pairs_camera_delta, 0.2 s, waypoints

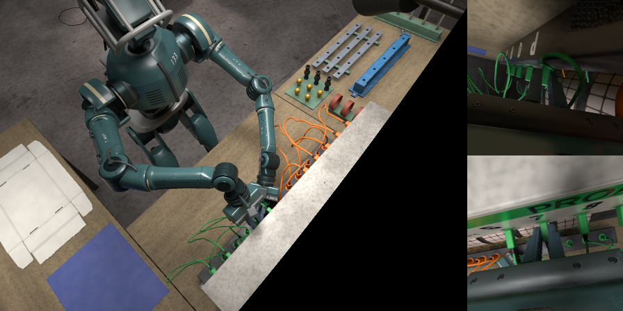R 70 205 877, 44 72 54, -68 66 -32, 11. L 93 226 1092, -18 98 3, 96 19 -21, 11. Base. Camera 1134, -9 -50 -86

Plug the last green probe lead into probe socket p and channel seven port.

R: position x=+3 y=+2 z=+0 rotation rx=+0.0 ry=+0.4 rz=-0.3 grip=+12 | L: position x=+0 y=+2 z=+3 rotation rx=+0.1 ry=-0.1 rz=+0.2 grip=+11 | base forward=+1 left=+0 turn_left=+0.0
